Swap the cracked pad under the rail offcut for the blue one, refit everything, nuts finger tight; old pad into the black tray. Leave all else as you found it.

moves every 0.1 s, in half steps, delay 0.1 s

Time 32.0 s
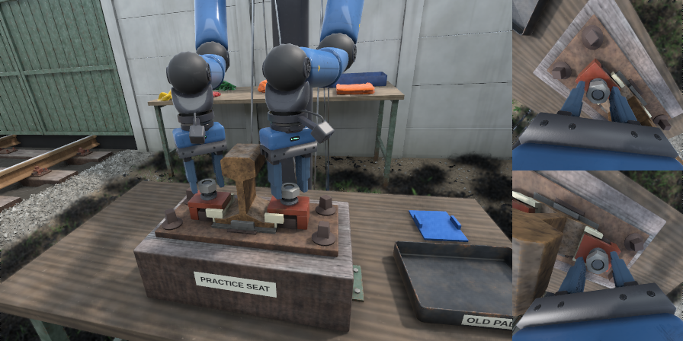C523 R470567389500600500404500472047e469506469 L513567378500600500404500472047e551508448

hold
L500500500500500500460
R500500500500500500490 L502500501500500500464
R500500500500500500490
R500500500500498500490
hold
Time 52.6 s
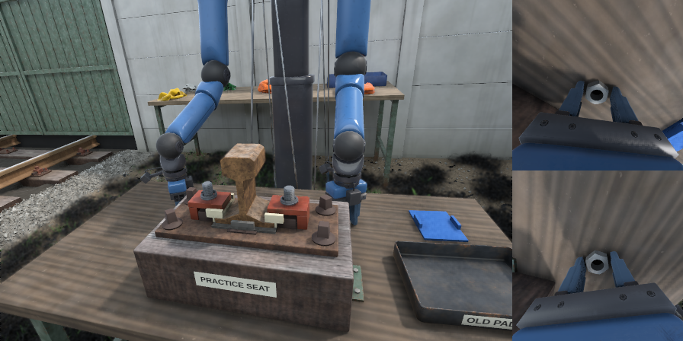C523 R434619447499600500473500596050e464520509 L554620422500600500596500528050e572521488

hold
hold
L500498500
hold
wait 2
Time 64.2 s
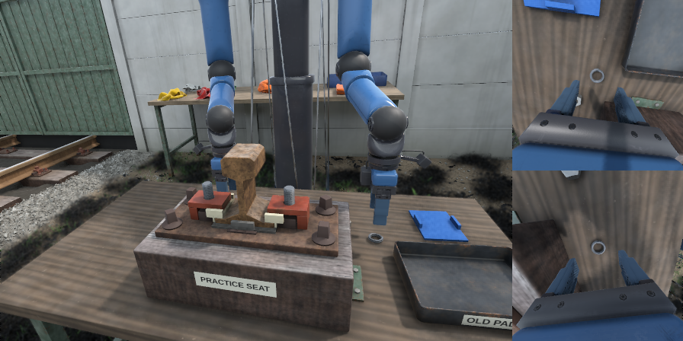C523 R473594439501600499525500597074e469521517 L567594403500600499475499403074e572520481

R489392416498500490500 L416392453504500509500
R486396406499500490500 L406398448505500511500
R486402405499500490500 L400402447503500512500
R486418398497500488500 L393418445503500512500
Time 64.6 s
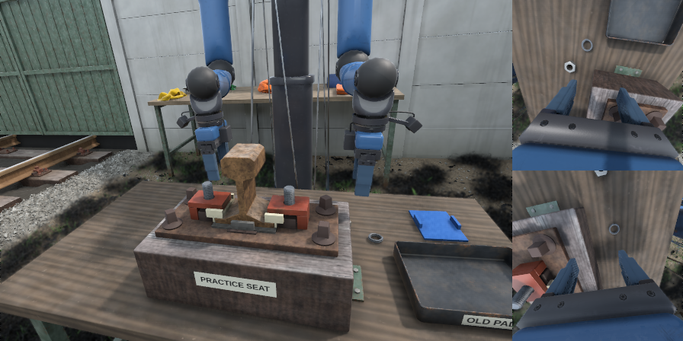C523 R470568418509600498525500597074e468519499 L546568392492600502476500403074e568518469

R487442394497500486500 L386440442503500514500
R486476390497500486500 L384476441503500514500
R486506396497500488500 L391506443503500514500
R489514424496500493500 L422514460502500510500
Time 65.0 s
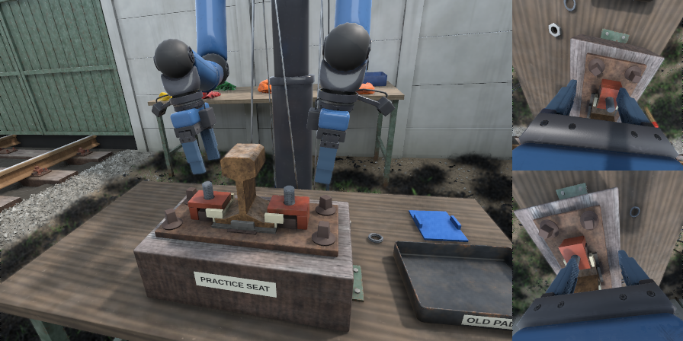C523 R467561398518598496525500597074e465511477 L524561381484599504475500403074e559511452

R494510460497500497500 L459510477501500506500
R500506485498500499500 L483506492
L496500501499498502500
R502498501
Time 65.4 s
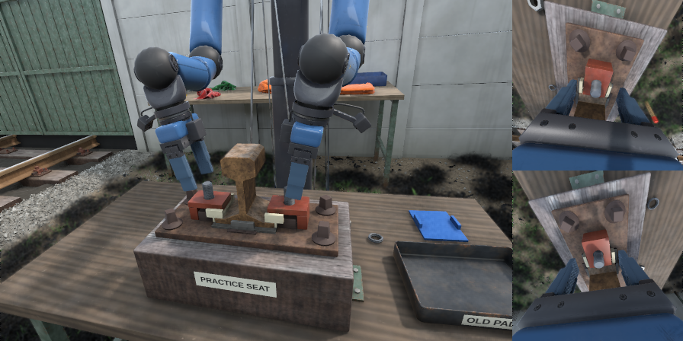C523 R466563389521598495525500597074e463508472 L516563377480598506476501403074e556509448

hold
hold
hold
L500500498
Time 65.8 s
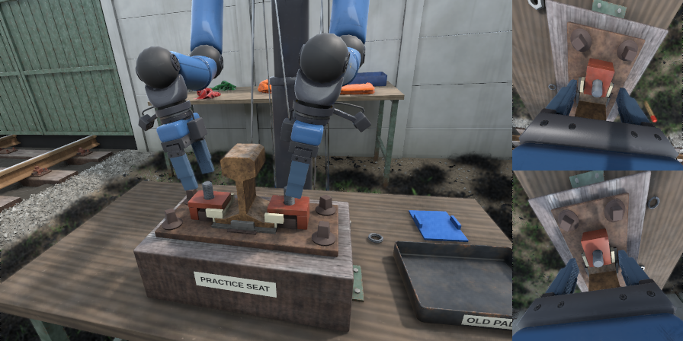C523 R466563389520598494525500597074e464508472 L516563377480598505476500403074e557509448

hold
hold
hold
R500510502 L500510502500502500500
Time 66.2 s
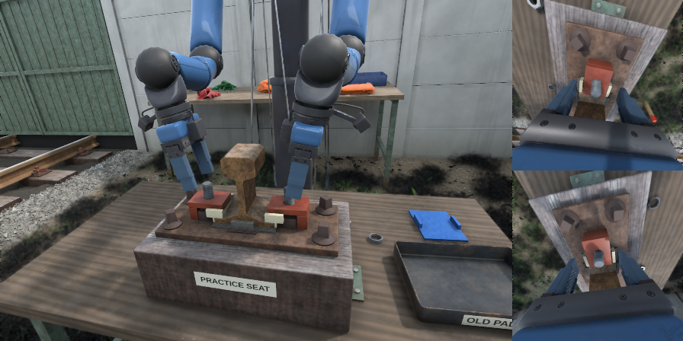C523 R466563389520598494525501597074e464508472 L516563377480598505476500403074e557509448

R502524500502500500500 L500524502498504500500
R502544500 L500542500
R502554500 L500552500
R500546502 L500542500
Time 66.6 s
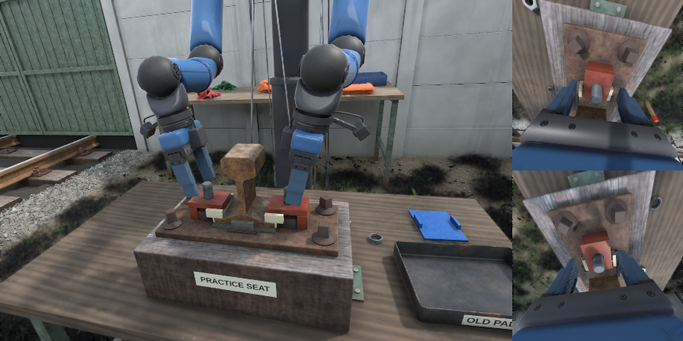C523 R467570390521598495524499597074e464508472 L516570377480598505475500403074e557509448

R500526500500500500460 L500526500500500500460
R500512500500500500460 L500512500500500500460
R500504500498500500460 L500506502500500500460
R500502502498500500460
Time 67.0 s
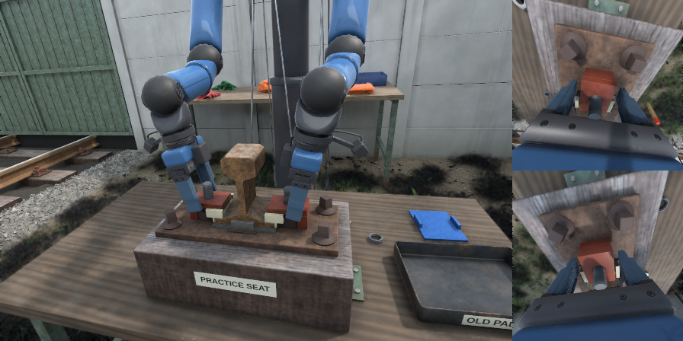C523 R467575389521598495524499597060e464508471 L516576377480598505474500403074e557509448

R500500502500500500460
R500502502500500500490 L500498500500500500460
R500500502500500500490 L500498500500500500490
R500500502500500500490 L500498500500500500490
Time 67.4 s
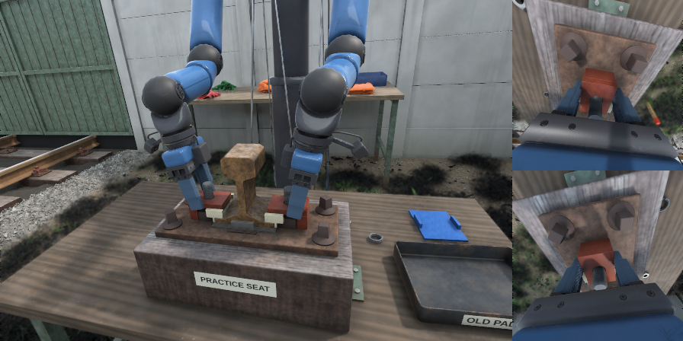C523 R467576389521598495525500597056e464508471 L516576377480598505474500403056e557509448

L500498500500500500490
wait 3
R500486502 L500484500
R500466502 L500464500
R500428498 L498428500
R498402500 L501400504
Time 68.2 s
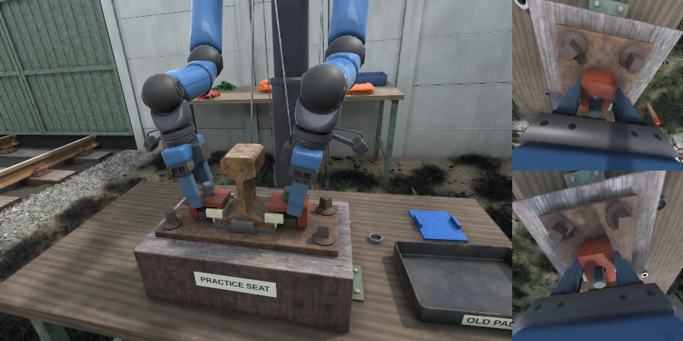C523 R467572389521598496524499597056e464508472 L516571377480598505474500403056e557510448

R494412508499500502500 L511412512498500499500
R483442515499500504500 L527446524499500496500
R463474526502500510500 L557478547498500492500
R444490539504500516500 L587492566497498486500
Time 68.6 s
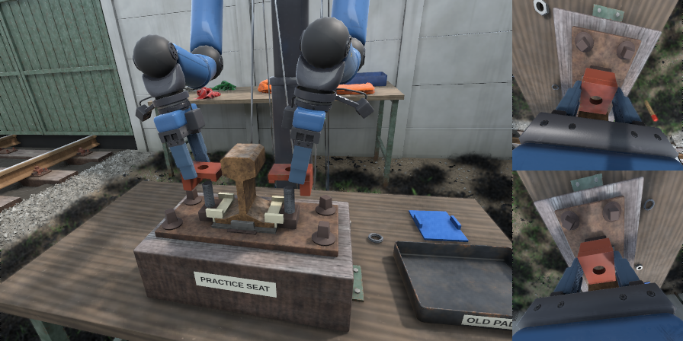C523 R464557391518598495524500597056e463509474 L520557380483598504474500403056e559512454

R434496550504500517500 L605496580496498483500
R431494555504500517500 L611496587495500481500
R429502555505500519500 L612504591495500481500
R429514553503500520500 L610516590495500481500
